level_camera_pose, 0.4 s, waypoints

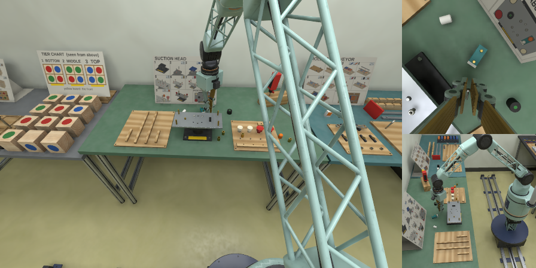R 48 619 794, 2 100 -2, 74 0 67, 9. Camera 673, 0 72 69, 100 0 0
R512655448502600498574500567009

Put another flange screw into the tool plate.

R511633446508599493556501583000
